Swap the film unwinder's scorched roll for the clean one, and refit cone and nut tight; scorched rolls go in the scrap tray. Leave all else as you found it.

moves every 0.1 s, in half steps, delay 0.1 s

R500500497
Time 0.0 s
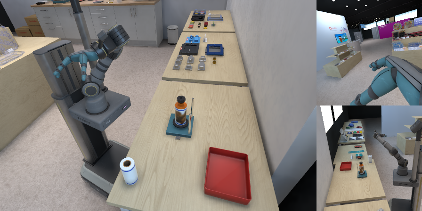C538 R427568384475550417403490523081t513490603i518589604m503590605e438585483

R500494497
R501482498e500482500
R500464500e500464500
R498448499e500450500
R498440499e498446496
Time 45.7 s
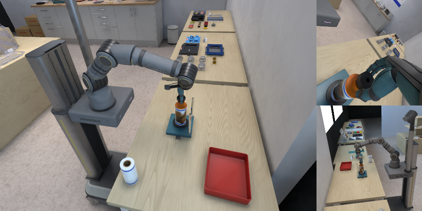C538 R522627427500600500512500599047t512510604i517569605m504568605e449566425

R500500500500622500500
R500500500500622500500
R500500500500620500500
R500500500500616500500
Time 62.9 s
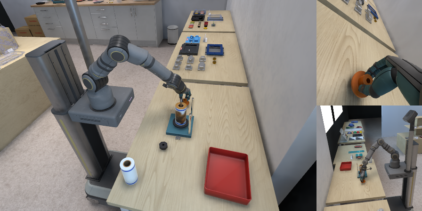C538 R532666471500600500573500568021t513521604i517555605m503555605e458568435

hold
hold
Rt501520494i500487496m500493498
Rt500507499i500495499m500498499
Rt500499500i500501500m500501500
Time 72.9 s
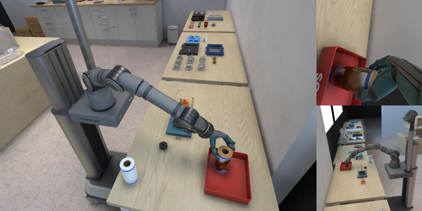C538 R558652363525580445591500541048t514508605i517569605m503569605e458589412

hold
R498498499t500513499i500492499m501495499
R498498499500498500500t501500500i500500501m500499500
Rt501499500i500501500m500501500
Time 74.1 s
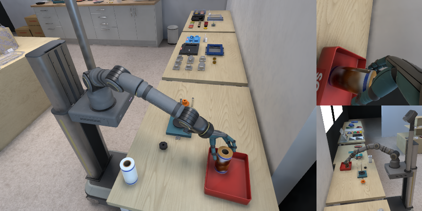C538 R558650364526580445590500543076t513495605i518584606m503583606e458589412

R469416520
R440416509
R410434493502502501500
R386454479503500502500
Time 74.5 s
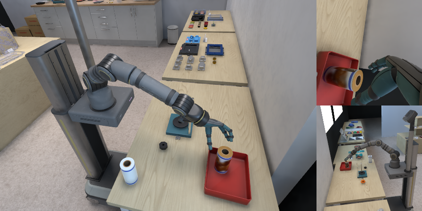C538 R551637366526579445591499542077t513495605i518584606m503584606e452578414

R376468475
R373476472
R372482474503500502500
R369490475
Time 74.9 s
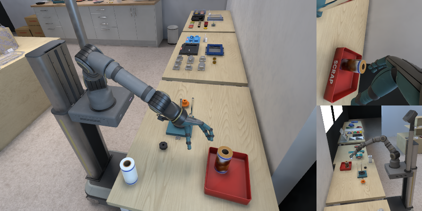C538 R530631362525580446591500542077t513495605i518584606m503584606e435567413

R370496477503498502500
R369500482503498502500
R370502487e412480521
R368504493503500502500e416482529
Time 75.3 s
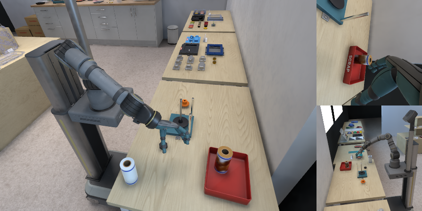C538 R507630358525581447591500542077t513495605i518584606m503584606e418562414

R369506499e420484534
R371512503503500502500e422490536
R376520506e427494535
R385526508504498501500e435500530
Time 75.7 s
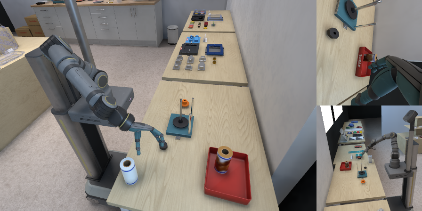C538 R484632358524582448591500542077t513495605i518584606m503584606e403559420

R398530507
R417528508
R432524506
R451518505
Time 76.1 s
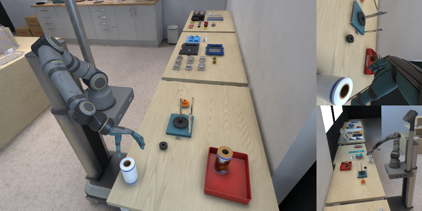C538 R467637360524583450590499543077t513495605i518584606m503584606e392559424

R466514503
R483508500
R494504501
hold
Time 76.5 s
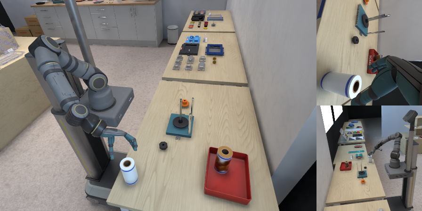C538 R461639360524583450590499543077t513495605i518584606m503584606e388560426

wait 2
R503512495502500501500t500503500i500498500m500498500
R505526489t500505500i500496500m500496500
R508540481i500496500
R510548478t499503500i500496500m500496500
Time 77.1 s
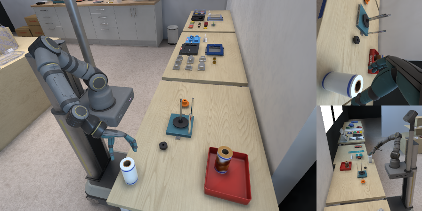C538 R461641360524583450590500543072t513497605i518582606m503582606e388561424

R510548478t500505501m500498500
R510548482t500501500i500499500
R508538486t500507500i500497500m500498499
R505528489t500515500i500491501m500495500
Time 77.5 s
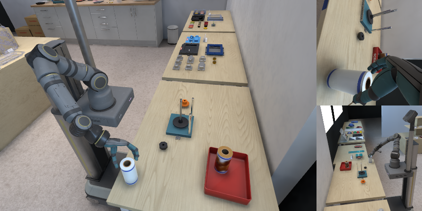C538 R463649356524584451590499543064t513502605i518578606m503579606e388567417

R505514493t500501500i500499500m500499500
R502506497t500494499i500503499m500501500
Rt500490499
Rt500494499
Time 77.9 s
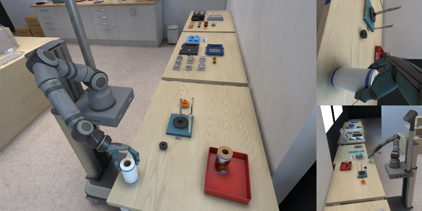C538 R463653354524584451590500543058t513506605i518575606m503577605e388569414

Ri500501500
Rt500504500i500496500m500497500
Rt500506500i500494500m500495500
Rt500506500i500494500m500495500
Rt500506500i500494500m500495500
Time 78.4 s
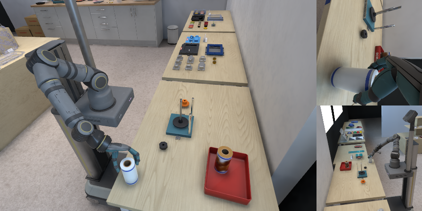C538 R463653354524584450590500543060t513503604i518575605m503576605e388569414

Rt500505500i500494500m500500501
Rt500505500i500494500m500501500
Rt500505500i500497500m500498500
Rt501515499i500491500m500494499
Rt501524497i500485499m500491499
Rt502525496i499483498
Rt502526495i499482497m500491498
hold
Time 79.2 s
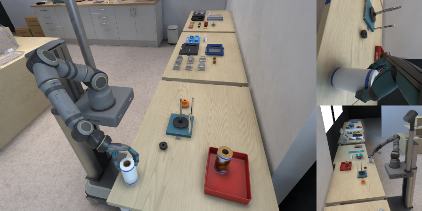C538 R463653354524584450590500543049t513509605i518570605m503572605e388569414

hold
Rm501491499
hold
hold
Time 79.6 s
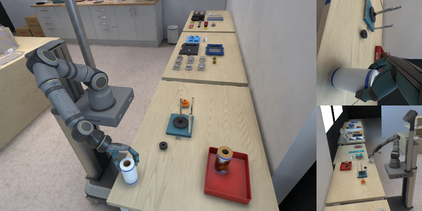C538 R463653354524584450590500543049t513509605i517570605m503571605e388569414

R502482501
R502460501500498500500
R501424498499490502500
R501396498499484502500
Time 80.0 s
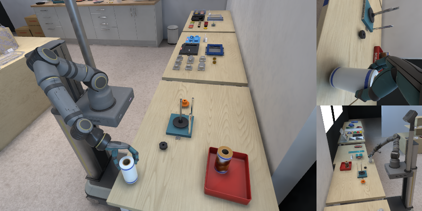C538 R463649355524584451590500543049t513509605i518570605m503571605e388568416

R500376500500480500500
R502366501502478501500
R502362504502476501500
R509362509502474501500
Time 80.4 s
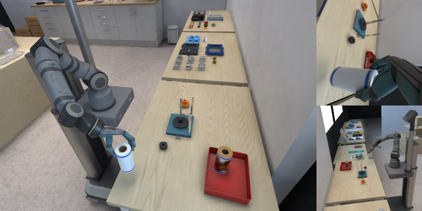C538 R463628355529584454584500554049t514509605i518570605m503571605e391561423

R520368524500470500500
R534378538500468500500
R553398561500468500500
R566418577502468501500
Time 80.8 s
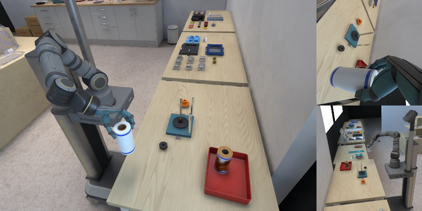C538 R467605359536584460573501568049t514509605i518570605m503571605e396557427

R577446593502470501500
R582466599502472501500e534480531
R586486604502474501500t500526495e534480531
R586496604500474500500e534484528
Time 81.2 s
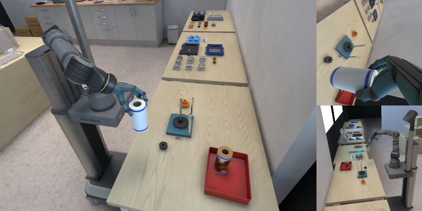C538 R480596376542585467560501580049t514509605i518570605m503571605e401553431

R587500607501476498500
R585500606501476498500
R587500607502476501500
R586500604502476501500
